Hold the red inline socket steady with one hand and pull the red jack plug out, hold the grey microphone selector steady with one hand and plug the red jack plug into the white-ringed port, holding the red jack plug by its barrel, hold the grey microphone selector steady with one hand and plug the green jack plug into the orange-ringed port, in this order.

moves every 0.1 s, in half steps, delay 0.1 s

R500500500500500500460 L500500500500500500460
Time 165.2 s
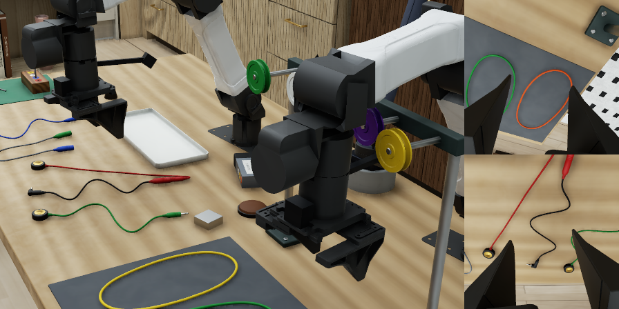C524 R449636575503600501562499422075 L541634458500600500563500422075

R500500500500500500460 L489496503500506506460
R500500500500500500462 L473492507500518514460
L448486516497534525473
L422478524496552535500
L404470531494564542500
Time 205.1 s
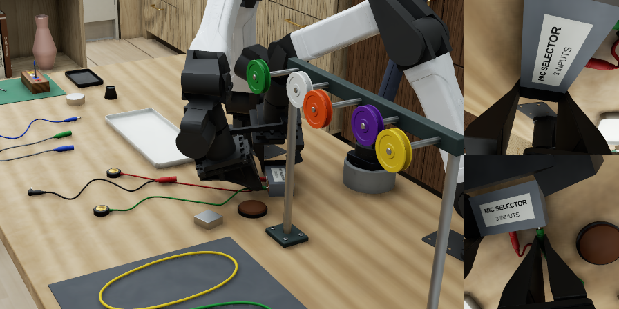C524 R521659565531594516505515401008 L525659590493592538400494496048

R634426538527502431500 L334518479
R633426536524498433500 L334518479486518571500
R630426539522504438500
R623428541521512442500 L343520482486518568500
R595446532517510452500 L385536479486514548500
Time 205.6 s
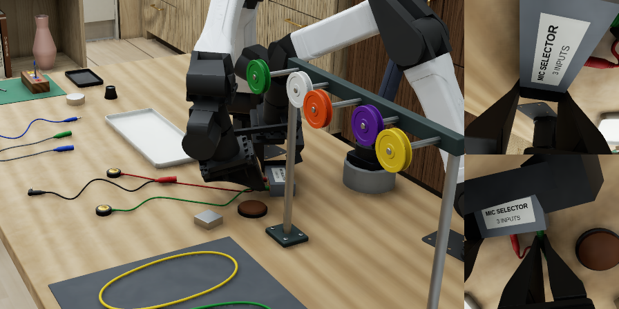C524 R522659565530594518507516402008 L525659589493592538400494496048

R562466520511506463500 L436552476486510526500
R528484508506506480500 L490560470482506501500
R497496500500508497500 L535568465479500482500
R492500497499508499500 L542568463479500479500
R494500497499506499500 L541568462
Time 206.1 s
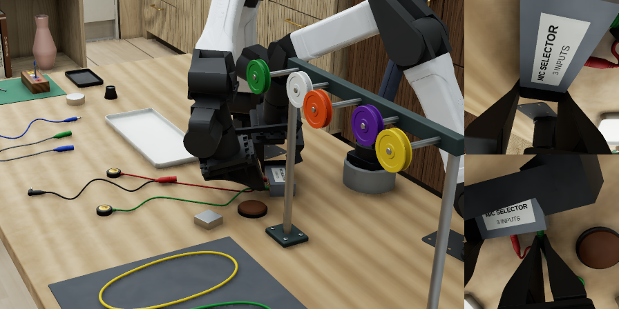C524 R521659565528595516505516401008 L526659590495592538400496496048

L539570460477500480500
hold
R496498499499504499510 L537566460477498480518
R499500499499504499507 L531556469483498483500
R501498499497502500500 L520536480490498490500
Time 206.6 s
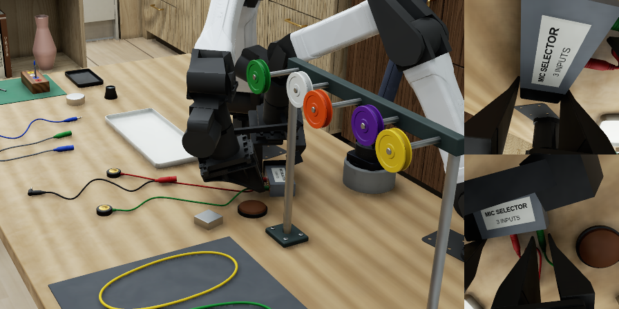C524 R521659565528595516503515401015 L527660590496593537400498497064

R500500500500500500500 L501500501500500500500
hold
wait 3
R496490499499500501500 L501490499500500500500
R491478494 L500476500501500501500
R486462492 L504458501
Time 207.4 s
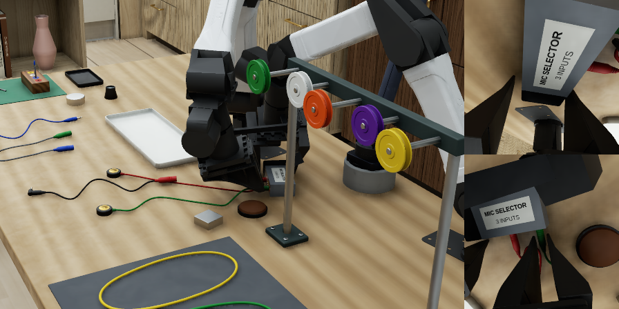C524 R521659565528595516503516401015 L527659590496592538400497496066

R482448487496498501500 L510440501501500504500
R474432486 L521424496501500504500
R470422485 L535416490500500503500
R469428486500500500500 L541412490503500503500
R473438490 L540414491
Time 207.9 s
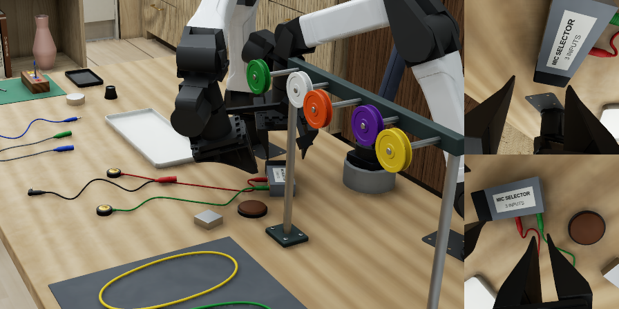C524 R516647563528595516504515401015 L532649588497593536400498497066

R480460494 L530428493
R487482499 L521448493
R493494501 L511468497
L506480500
hold
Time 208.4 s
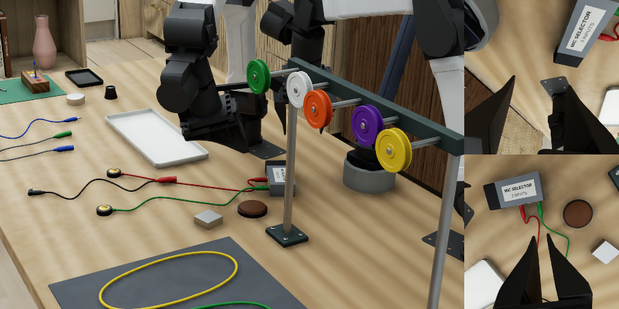C524 R513638561528595515504515401015 L539636586497593537400498497066

R496502499
hold
hold
hold
hold
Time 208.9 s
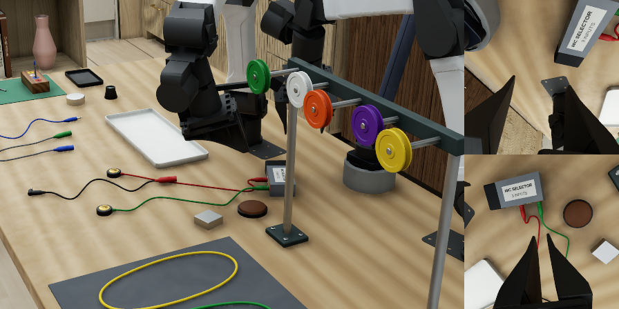C524 R513638561529595515504515401015 L539636586497593537400498497066

hold
hold
hold
hold
hold
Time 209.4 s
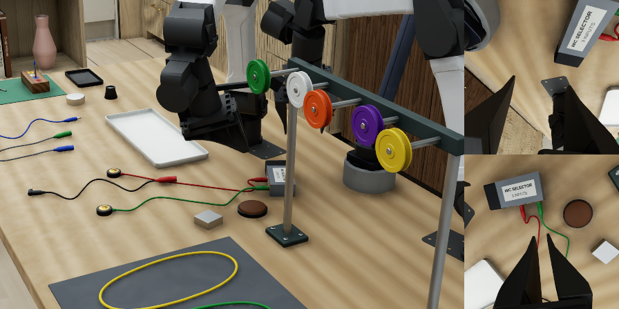C524 R513638561529595515504515401015 L539636586497593537400498497066

hold
hold
hold
hold
hold
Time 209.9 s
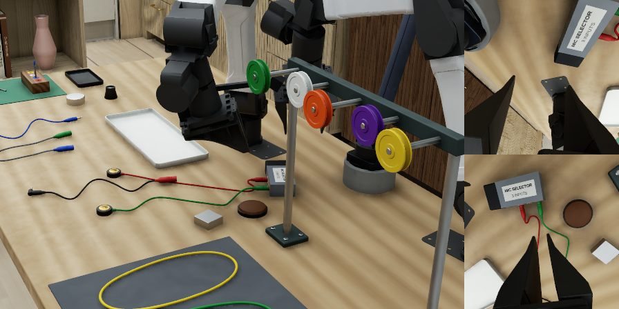C524 R513638561529595515504515401015 L539636586497593537400498497066

done
